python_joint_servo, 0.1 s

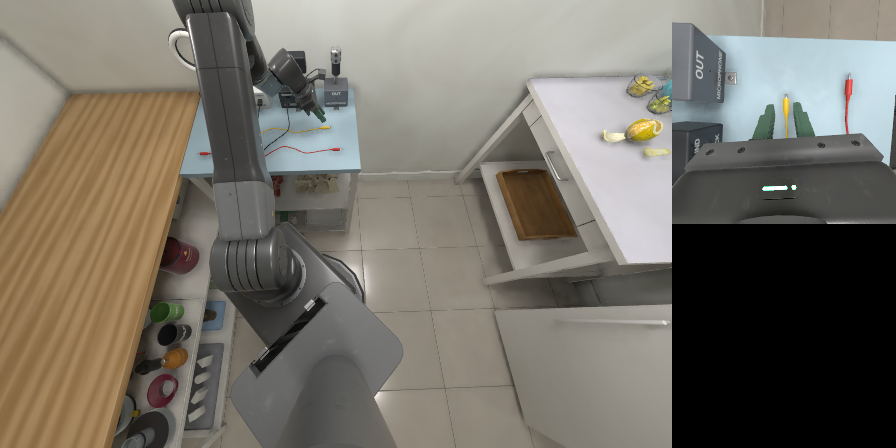R joints 41 62 73 -38 49 111, 421 -524 67, -28 -38 -88, -81 59 0, 26. Torso joints 484. Base. Camera -128 -44 720, 27 -27 -93, -71 -70 0
arm.servo_j([0.720, 1.090, 1.267, -0.668, 0.856, 1.940])
arm.gripper.move(0.026)
torso.move(0.484)
base.move(0.000, 0.000, 0.000)

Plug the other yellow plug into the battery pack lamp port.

arm.servo_j([0.730, 1.095, 1.262, -0.671, 0.861, 1.948])
